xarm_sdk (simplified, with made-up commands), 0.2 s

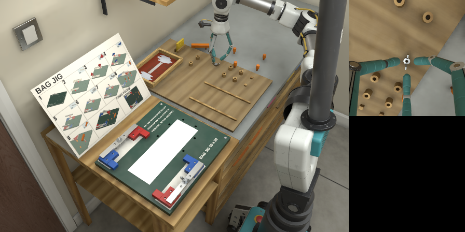R 551 -452 58, 0 1 -100, -11 -99 -1, 30, tips 0 -21 200, 19 11 200, -19 11 199. Base. Camera 56 705 1004, 36 -57 -73, -85 -53 -1
arm.set_servo_cartesian([551.4, -452.3, 58.0, -179.6, -0.2, -6.3])
arm.set_gripper_position(147)
arm.move_thumb(0.0, -21.3, 199.7)
arm.move_index(18.7, 10.9, 199.5)
arm.move_middle(-18.8, 10.8, 199.3)
base.move(0.0, 0.0, 0.0)

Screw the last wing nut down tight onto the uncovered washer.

arm.set_servo_cartesian([550.8, -453.1, 54.4, -179.9, 0.2, -0.3])
arm.set_gripper_position(99)
arm.move_thumb(0.0, -19.3, 199.7)
arm.move_index(16.7, 9.9, 199.5)
arm.move_middle(-17.8, 9.8, 199.3)
base.move(0.1, 0.0, 0.0)
